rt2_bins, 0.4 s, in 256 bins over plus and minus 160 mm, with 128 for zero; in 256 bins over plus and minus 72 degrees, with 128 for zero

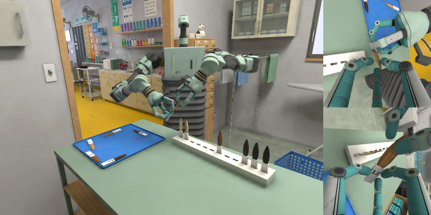R 566 -95 158, 41 66 -63, 86 -6 50, 21, tips 0 -24 133, 13 10 131, -12 10 130. L 534 -43 212, -4 -58 -81, -33 -76 56, 20, tips 0 18 147, 15 -9 147, -16 -9 147. Base. Camera 1498 -82 487, -95 -6 -29, -5 100 -3

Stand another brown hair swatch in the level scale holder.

0 128 128 128 128 128 128 243 128 128 128 128 128 128 128 128 128 132 121 121 128 128 128 247 128 123 128 124 130 128 131 131 128 128 128 128
